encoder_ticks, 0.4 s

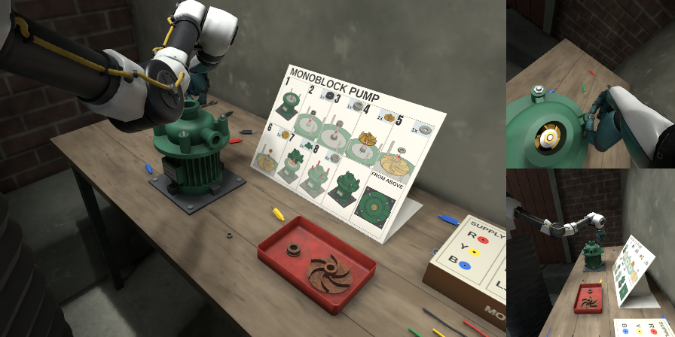R joints 40 26 63 46 -84 -43, 571 -390 192, -9 1 -100, 83 56 -7, 2, tips 18 35 106, 18 61 108, 6 44 74, -10 40 66, -21 39 60. Torso joints 443. Base. Camera -315 -439 592, 82 -9 -57, -12 -99 -1
2504,2349,2767,2567,1097,1560,2,18,35,106,18,61,108,6,44,74,-10,40,66,-21,39,60,443,0,0,2048

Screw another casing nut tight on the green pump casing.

2460,2347,2840,2521,1128,1688,0,19,42,102,20,51,103,6,44,71,-10,40,62,-20,39,56,443,0,0,2048
